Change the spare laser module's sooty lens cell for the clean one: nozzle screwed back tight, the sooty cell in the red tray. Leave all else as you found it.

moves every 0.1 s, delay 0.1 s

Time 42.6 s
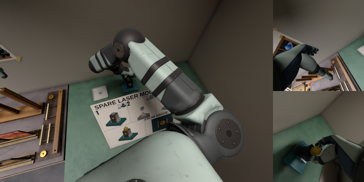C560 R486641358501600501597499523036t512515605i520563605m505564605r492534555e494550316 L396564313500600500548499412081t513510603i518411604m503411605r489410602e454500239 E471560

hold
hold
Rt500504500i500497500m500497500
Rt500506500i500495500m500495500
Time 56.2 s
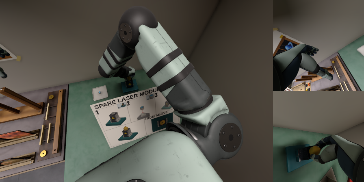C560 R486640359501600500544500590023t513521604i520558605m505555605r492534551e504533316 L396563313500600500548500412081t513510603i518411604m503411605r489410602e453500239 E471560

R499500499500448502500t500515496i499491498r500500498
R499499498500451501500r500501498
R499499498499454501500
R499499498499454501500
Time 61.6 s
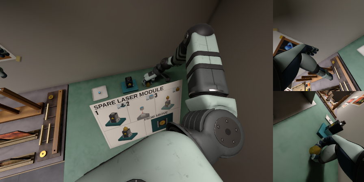C560 R520665362500600499401499485022t513521604i520557605m505555605r491536547e551558337 L396563313500600499548499412081t513510603i518411604m503411605r489410602e453500239 E471560

hold
R499500499
R499501499
hold
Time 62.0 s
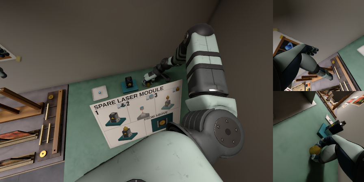C560 R519665363500600499401499485022t513521604i520557605m505554605r491536547e551559337 L396563313500600500548500412081t513510603i518411604m503411605r489410602e453500239 E471560

hold
Rt500508498i499495499m500498499
R500500499t500501500i500500501m500499500
R500499499t500499500i500501500m500501500
R500496499m500501500
R500487499t500499500i500501499m500501500
R499474499500502500500i500501500m500502500
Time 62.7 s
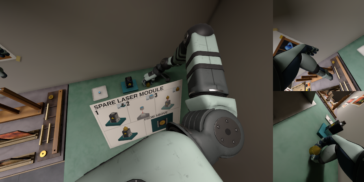C560 R520664362500600499401500485026t513519604i520559605m505555605r491536547e551557337 L396563313500600499548499412081t513510603i518411604m503411605r489410602e453500239 E471560

R498463498501510500500t500495500i500505500m500505500e508465491
R496458497501519500500i500506500m500509500r500499504
R492458497500524500500i500504500
R488461497499526499500r500500505
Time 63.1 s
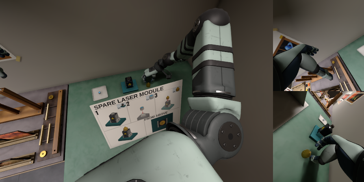C560 R518649362499600500400499504035t513515604i520563605m505562605r491535549e555540331 L396563313500600500548499412081t513510603i518411604m503411605r489410602e453500239 E471560

R484465497500527499500r501499505
R479470496500526499500
R475475495500526500500r500499503
R473480495500526500500
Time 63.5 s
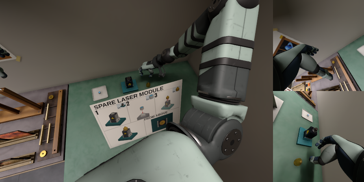C560 R511635361500600500409500542038t513514604i520564605m505565605r492534554e551525324 L396563313500600499548499412081t513510603i518411604m503411605r489410602e453500239 E471560

R470484495500527499500r500500501
R466488494500527499500
R465492494500526499500
R465496494500525500500
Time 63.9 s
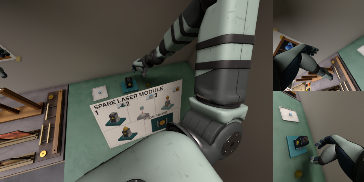C560 R497629360500600500433500574038t513514604i520564605m505565605r492534555e534518318 L396563313500600499548499412081t513510603i518411604m503411605r489410602e453500239 E471560

R471499494501520500500
R480500495501514500500
R490499498500508501500
R498499499
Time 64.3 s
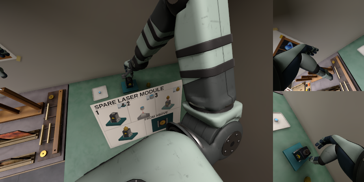C560 R487628358500600501455499589038t513514604i520564605m505565605r492534555e521518313 L396563313500600500548499412081t513510603i518411604m503411605r489410602e454500239 E471560

R501500499500500500500
hold
hold
hold
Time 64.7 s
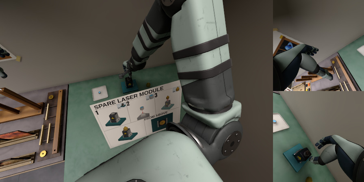C560 R486628358499600500455499589038t513514604i520564605m505565605r492534555e520518313 L396563313500600500548500412081t513510603i518411604m503411605r489410602e453500239 E471560

R501499499
hold
hold
hold
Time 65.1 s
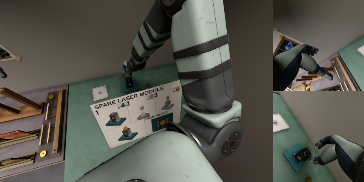C560 R486628358499600500455499589038t513514604i520564605m505565605r492534555e521518313 L396563313500600500548499412081t513510603i518411604m503411605r489410602e454500239 E471560

hold
hold
hold
R501500499
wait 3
R500509501t500503500i500497500m500497500
R500518503t500505500i500496500m500495500
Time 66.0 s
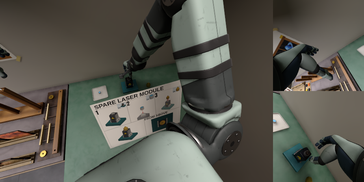C560 R486629358499600500455499589038t513514604i520564605m505565605r492534555e520519314 L396563313500600500548499412081t513510603i518411604m503411605r489410602e453500239 E471560

R501521502i500496500
R501518501t500504500i500496500m500495500
R500515499t500504500i500497500
R500511498t500502500i500499500m500499500
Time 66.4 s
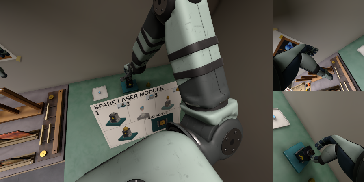C560 R487638359500600500455500589028t513519604i520559605m505559605r492534555e518525318 L396563313500600499548499412081t513510603i518411604m503411605r489410602e454500239 E471560

R500505498t500507499i499497500m500497499r500500498
Rt500501500i500499500m500499500r500499500
Rt500504500i500498500m500497500r500499500
Rt500498500i500501500m501501500r500500501
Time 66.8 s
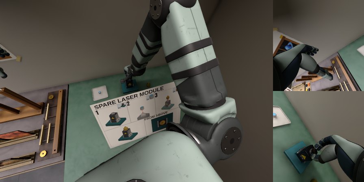C560 R486640359499600500455499589021t513523604i520557605m505556605r492533555e517527319 L396563313500600500548499412081t513510603i518411604m503411605r489410602e454500239 E471560

Rt500500501i500499500m501499500
Rt500503500i500496500m500496500
hold
Rt500505500i500496500m500495500
Rt500504500i500496500m500495500
Rt500504500i500496500m500495500
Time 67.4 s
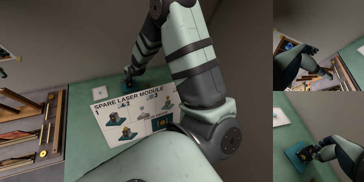C560 R486640359499600500455499589013t513527604i520553605m505551605r492534555e517527319 L396563313500600500548499412081t513510603i518411604m503411605r489410602e454500239 E471560

R501500499t500501500i500501500m500499500
Rt500506498i499498499m500497498r500500499
Rt501512496i499496498m500495497r500500497
Rt501514495i499493498m499493497
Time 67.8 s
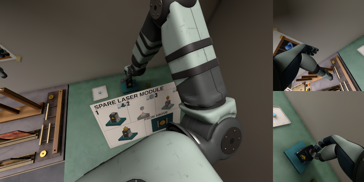C560 R486640359499600500455499589011t513528604i520552605m505551606r492534555e517527319 L396563313500600500548499412081t513510603i518411604m503411605r489410602e454500239 E471560

hold
R500499499m499492496r500500498
R500498499i499493498m500492496r500500498
R500497500r500500498
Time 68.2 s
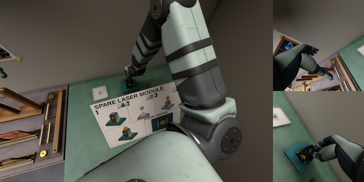C560 R486640359500600500455499589009t512530604i520552605m504551605r492534552e517526319 L396563313500600500548500412081t513510603i518411604m503411605r489410602e453500239 E471560

R500496499
R500494499r500500498
R501492499500501500500
R506486500500507500500t502511496i498492497m500495498r500501498
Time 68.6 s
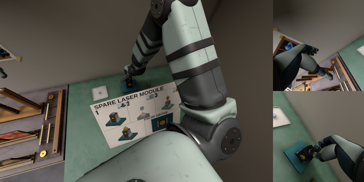C560 R486638359499600500455499589008t512530604i520552605m505549604r492534550e518525318 L396563313500600500548499412081t513510603i518411604m503411605r489410602e454500239 E471560

R513480501500514500500
R527476501500520500500
R540475502500524500500r500501499
R549478502500524499500
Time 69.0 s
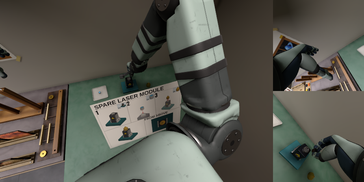C560 R495629360499600500477500597008t512529604i520551605m505548604r492535548e522517312 L396563313500600500548499412081t513510603i518411604m503411605r489410602e454500239 E471560

R552481501500523499500
R553484500500522500500
R553487499500522500500
R553489497500523499500
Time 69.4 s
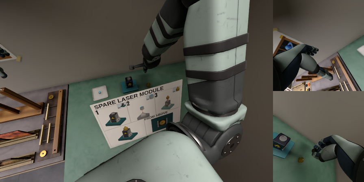C560 R514623361499600500507500600008t512529604i520551605m505548604r492536548e528512309 L396563313500600500548499412081t513510603i518411604m503411605r489410602e453500239 E471560

R553490495500523499500e518493496
R553491493500524499500e519495497
R554494491500525499500
R554496488500525499500
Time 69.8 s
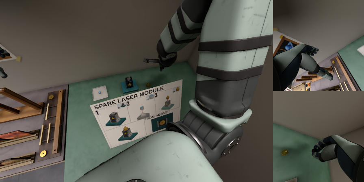C560 R540618359499600500545500589008t512529604i520551605m505548604r492536548e538508306 L396563313500600500548499412081t513510603i518411604m503411605r489410602e453500239 E471560

R553498487501525499500
R551501484501525500500
R550502481500525500500t503512496m500496499r500501499
R549505478500525499500
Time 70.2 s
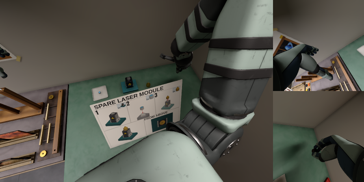C560 R563619353499600501575500566008t512529604i520551605m505548604r492536547e545508307 L396563313500600500548499412081t513510603i518411604m503411605r489410602e453500239 E471560

R547507475500525499500
R545510471500524500500
R542512468500522500500
R539515465500520499500
